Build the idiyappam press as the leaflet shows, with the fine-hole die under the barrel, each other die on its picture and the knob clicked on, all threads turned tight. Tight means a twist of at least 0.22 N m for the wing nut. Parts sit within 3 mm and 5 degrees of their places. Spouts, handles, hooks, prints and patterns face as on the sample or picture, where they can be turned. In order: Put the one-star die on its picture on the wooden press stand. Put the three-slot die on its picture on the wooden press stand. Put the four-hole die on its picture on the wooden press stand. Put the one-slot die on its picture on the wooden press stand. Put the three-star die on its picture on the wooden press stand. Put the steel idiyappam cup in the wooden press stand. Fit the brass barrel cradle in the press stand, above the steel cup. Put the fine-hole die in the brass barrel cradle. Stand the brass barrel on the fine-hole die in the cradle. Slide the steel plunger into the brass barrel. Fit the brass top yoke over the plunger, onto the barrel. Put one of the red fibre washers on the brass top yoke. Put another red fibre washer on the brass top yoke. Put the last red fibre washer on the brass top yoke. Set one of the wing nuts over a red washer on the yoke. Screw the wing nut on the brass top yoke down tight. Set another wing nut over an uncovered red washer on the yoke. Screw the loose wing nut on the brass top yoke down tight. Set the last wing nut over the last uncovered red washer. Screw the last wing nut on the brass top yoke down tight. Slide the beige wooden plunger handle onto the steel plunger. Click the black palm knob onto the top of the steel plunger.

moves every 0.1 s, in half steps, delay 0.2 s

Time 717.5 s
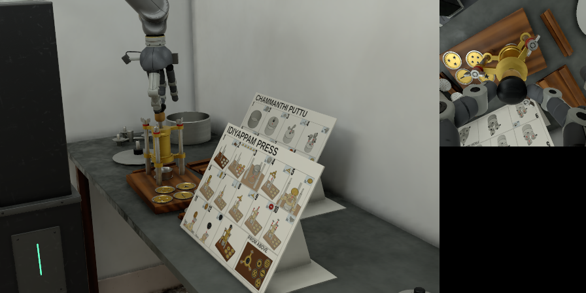C516 R453594697501600500511499599038t500467675i530594677m500529678r470603673e385461664

Rt500492501i500517491m500508500r500513491
Rt500494501i500518489m500506500r500516488
Rt500498501i500514490r500514489
Ri500513490r500510492
Ri500512491r500506495
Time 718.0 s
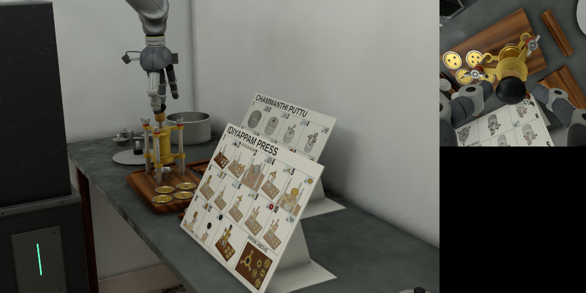C516 R453594697501600500511500599052t500460676i530612667m500536678r470618663e385461664

Rr500503497
Rr500501499
Ri500501499r500503497
hold
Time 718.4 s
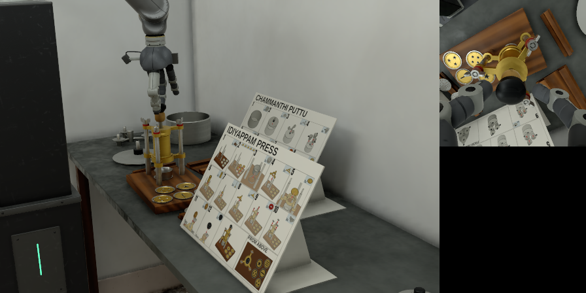C516 R453594697500600500511500599052t500461676i530624657m500536678r470621660e385461664

R500488500
R500468500i500502498
R500446500
R498430499
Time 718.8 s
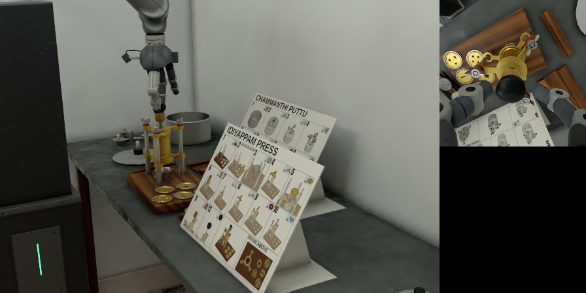C516 R453589697501600500511499599052t500461676i530623659m500536678r470622659e384460662

R500432500
R500446500
R500468500
R500488500
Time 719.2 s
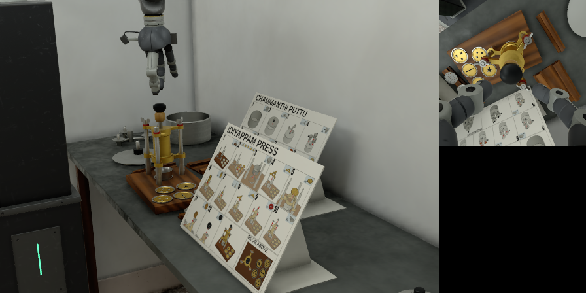C516 R453576697501600501511499599052t500461676i530623659m500536678r470622659e380456654

R500498500
hold
hold
hold
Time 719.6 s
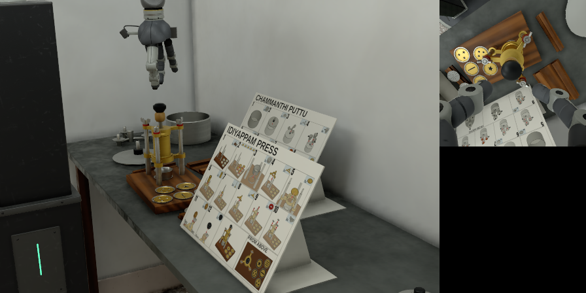C516 R453575697501600500511500599052t500461676i530623659m500536678r470622659e379456653

hold
hold
hold
hold
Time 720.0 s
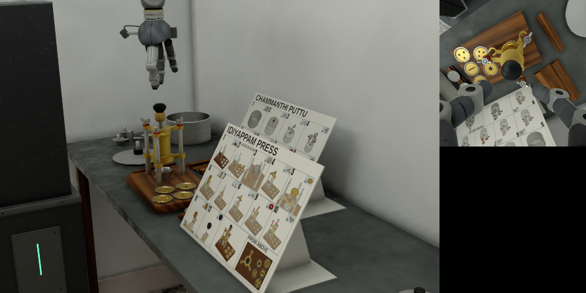C516 R453575697501600500511500599052t500461676i530623659m500536678r470622659e379456653

hold
hold
hold
hold
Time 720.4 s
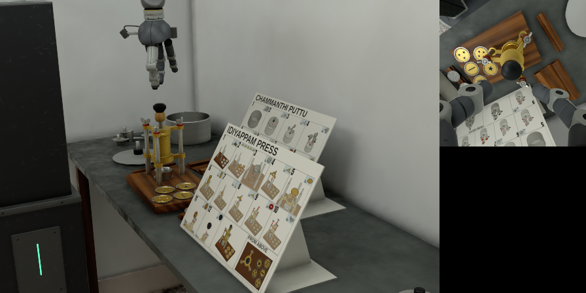C516 R453575697501600500511500599052t500461676i530623659m500536678r470622659e379456653

done
